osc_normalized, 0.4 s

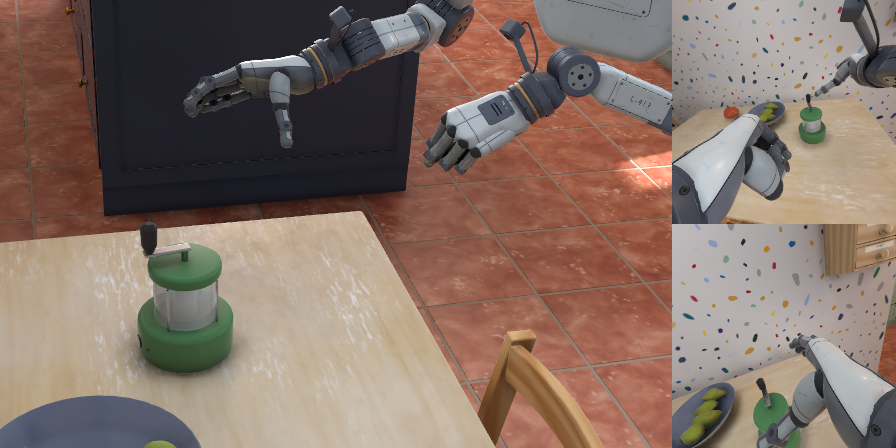R 453 -383 1062, 81 4 -59, 18 -97 18, 96, tips 15 -27 114, 21 120 115, 4 122 116, -13 122 112, -28 115 94. L 343 -128 1040, 1 -51 -86, -92 33 -21, 0, tips 21 -44 81, 17 -51 124, 6 -44 75, -10 -40 66, -22 -38 60. Camera 1621 402 1747, -76 -40 -51, -50 87 6

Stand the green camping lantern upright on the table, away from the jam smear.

[0.197, -0.028, 0.024, 0.176, -0.223, -0.346, -1.00, 0.000, 0.000, 0.000, 0.000, 0.000, 0.000, 0.000, 0.000, 0.000, 0.000, 0.000, 0.000, 0.000, 0.000, 0.000, 0.019, -0.114, 0.006, -0.137, -0.027, -0.102, 1.00, 0.000, 0.000, 0.000, 0.000, 0.000, 0.000, 0.000, 0.000, 0.000, 0.000, 0.000, 0.000, 0.000, 0.000, 0.000]
